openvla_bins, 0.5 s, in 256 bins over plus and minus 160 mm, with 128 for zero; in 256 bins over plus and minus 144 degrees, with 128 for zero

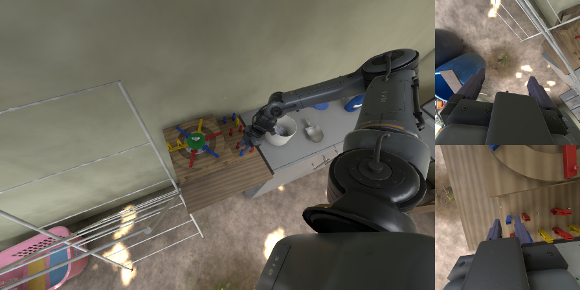R 129 14 834, -32 56 77, -38 -81 44, 30. L -275 288 163, 0 47 88, 58 -72 39, 94. Base. Head -55 62. Camera 834, 0 -47 -88

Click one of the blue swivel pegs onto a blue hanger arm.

128 138 147 128 128 128 82 128 128 128 128 128 128 255 128 128 128 128 128
